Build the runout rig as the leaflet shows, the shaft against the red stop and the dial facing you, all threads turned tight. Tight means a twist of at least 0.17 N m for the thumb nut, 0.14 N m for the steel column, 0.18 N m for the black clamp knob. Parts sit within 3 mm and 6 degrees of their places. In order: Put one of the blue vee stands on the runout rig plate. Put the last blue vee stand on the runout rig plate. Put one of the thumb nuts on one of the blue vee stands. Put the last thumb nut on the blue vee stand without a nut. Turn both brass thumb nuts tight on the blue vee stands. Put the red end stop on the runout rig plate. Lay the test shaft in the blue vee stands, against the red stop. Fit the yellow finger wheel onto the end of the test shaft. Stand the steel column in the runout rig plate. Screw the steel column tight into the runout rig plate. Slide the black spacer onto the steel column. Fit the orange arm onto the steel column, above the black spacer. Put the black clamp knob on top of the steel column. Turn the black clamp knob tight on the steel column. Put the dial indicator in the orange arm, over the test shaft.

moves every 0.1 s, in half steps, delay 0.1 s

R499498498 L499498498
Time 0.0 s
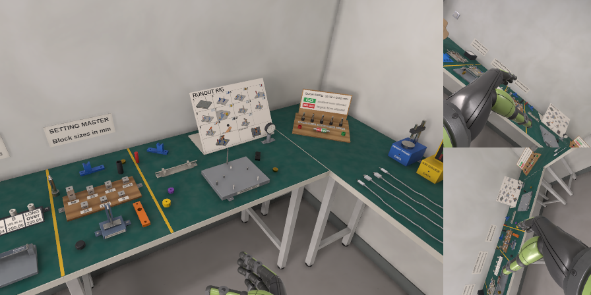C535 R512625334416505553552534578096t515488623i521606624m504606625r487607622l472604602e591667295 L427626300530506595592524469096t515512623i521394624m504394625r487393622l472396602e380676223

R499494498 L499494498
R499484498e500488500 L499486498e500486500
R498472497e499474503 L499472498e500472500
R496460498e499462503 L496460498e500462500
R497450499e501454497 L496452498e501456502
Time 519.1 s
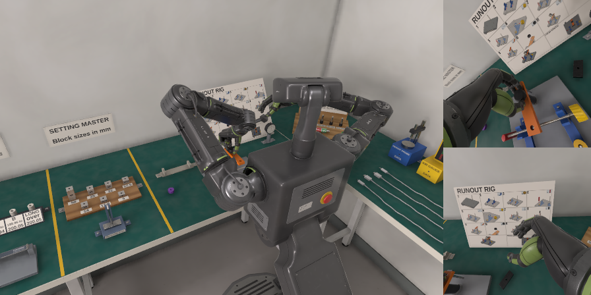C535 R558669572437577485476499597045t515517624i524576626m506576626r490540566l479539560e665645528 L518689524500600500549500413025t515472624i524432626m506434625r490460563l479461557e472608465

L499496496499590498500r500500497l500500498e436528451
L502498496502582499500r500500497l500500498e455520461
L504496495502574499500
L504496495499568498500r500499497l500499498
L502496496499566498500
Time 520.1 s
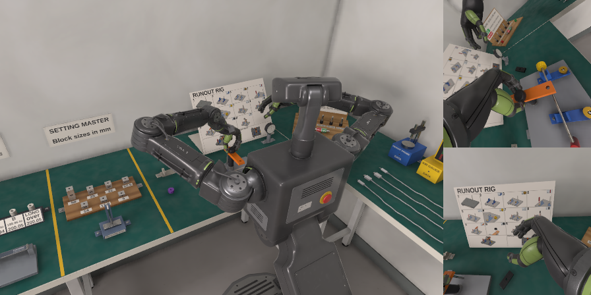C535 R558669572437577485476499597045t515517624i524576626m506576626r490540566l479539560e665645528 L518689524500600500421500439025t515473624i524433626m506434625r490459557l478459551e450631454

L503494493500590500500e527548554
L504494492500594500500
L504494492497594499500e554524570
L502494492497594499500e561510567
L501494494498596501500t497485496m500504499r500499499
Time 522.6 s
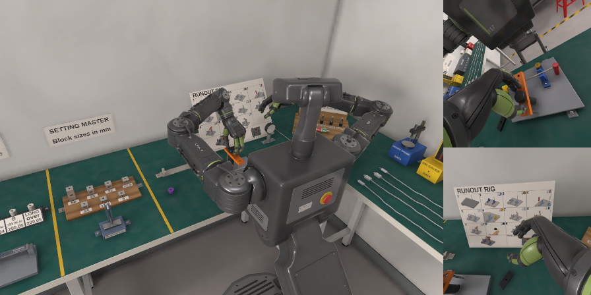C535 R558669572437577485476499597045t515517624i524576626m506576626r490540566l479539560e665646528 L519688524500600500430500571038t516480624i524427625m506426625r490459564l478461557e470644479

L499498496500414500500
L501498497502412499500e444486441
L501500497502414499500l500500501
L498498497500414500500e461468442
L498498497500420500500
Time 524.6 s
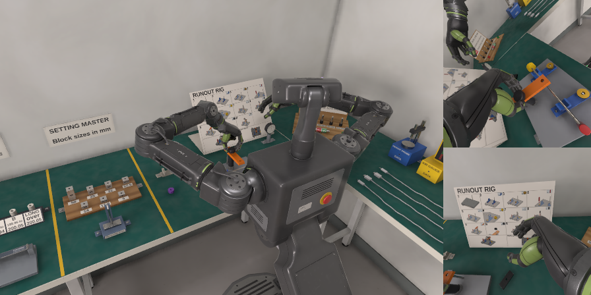C535 R558669572437577485476499597045t515517624i524576626m506576626r490540566l479539560e665646528 L518689524500600500408500460023t516471623i523433625m506432625r490460563l479461557e450636457

L502496499500514500500i498516495l501499498
L500496500500530500500r500500497l500500498
L500496500500536500500
L502496499500536500500t500467486m500515494r500499497l500500498
L501496497502536499500e517508525
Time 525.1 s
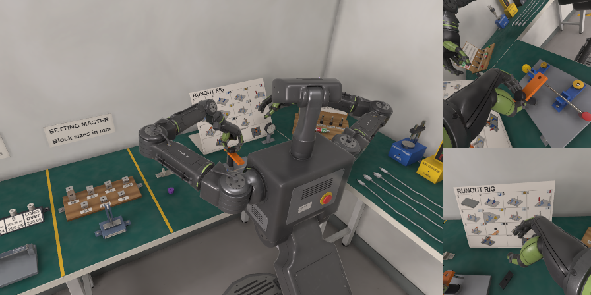C535 R558669572437577485476499597045t515517624i524576626m506576626r490540566l479539560e665646528 L518688524500600500402500480023t520472624i523433625m505435625r490460559l479461554e452640460

L501496497502538499500
L501496497500538500500t494468486m501512494r500499498l500499499
L501496497500538500500
L501496497500538500500t491469487l500499499
L502496496500538500500t490469487r499499499l500499499
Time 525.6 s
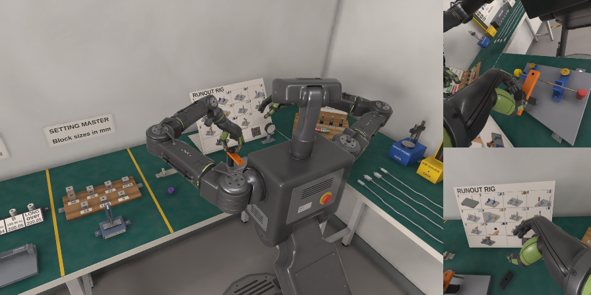C535 R558669572437577485476499597045t515517624i524576626m506576626r490540566l479539560e665646528 L518688524500600500401500515021t523470624i523433625m505435624r490459557l478459552e456643467

L502496496500538500500
L501496497500538500500t489469486m500513494r499498499e528498527
L501496497500538500500
L502496496500536500500t487469486i499516495
L501496494500524500500
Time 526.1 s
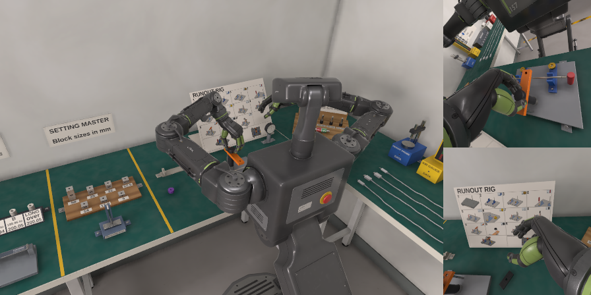C535 R558669572437577485476499597045t515517624i524576626m506576626r490540566l479539560e665645528 L518688524500600500412500547022t521470624i523433625m504435624r489457556l478458551e463644474

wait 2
Lt495476491i499513496m501510496
Lt496492498i499504499m501503499
Lt500501500i500499500m500499500
Lt499503500i500497500m500496500
Lt499504500i500495500m500494500
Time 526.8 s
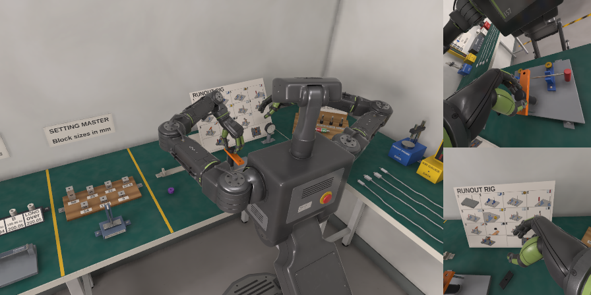C535 R558669572437577485476499597045t515517624i524576626m506576626r490540566l479539560e665646528 L518688524500600500415500552024t522472624i524432625m504435624r489457556l478458551e465644475

Lt496507500i500494500m501492500r500502504l500501504
Lt494507500i500497500m502495501r500501503l500501503
Lt495505500i500499500r500502507l501502506
Lt497501500r500500504l501501503
L498500497500494500500r500500504l500500503
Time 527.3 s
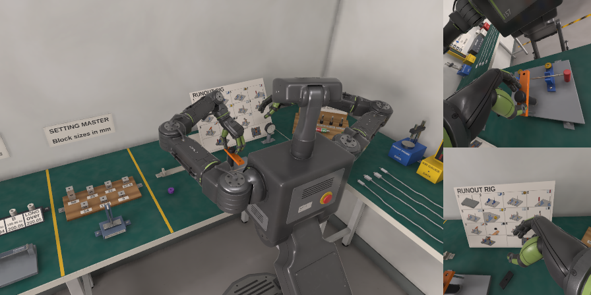C535 R558669572437577485476499597045t515517624i524576626m506576626r490540566l479539560e665646528 L518688524500600500415500553039t516480624i524426625m506426625r490458560l478460555e465644476

L498500497500484500500r500500502l500500502
L498498497500458500500r500500502e471496474
L499498496500430500500r500500502
L498498497500418500500l501500501e451484444
L498500497500416500500r500501501
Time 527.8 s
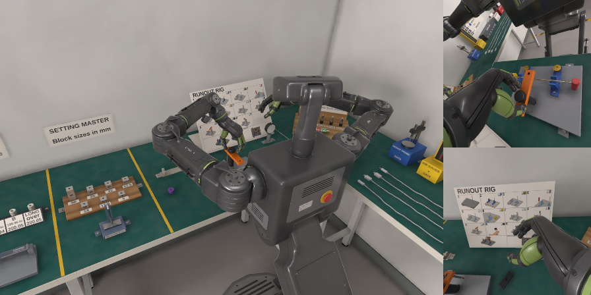C535 R558669572437577485476499597045t515517624i524576626m506576626r490540566l479539560e665644528 L518688524500600499403500524039t515480624i524426625m506426625r490459564l478461558e459644470

L501496497503416501500
L501496497503418501500r500501501e473454448
L499498496500420500500
L501498497499424498500
L501498497501450497500
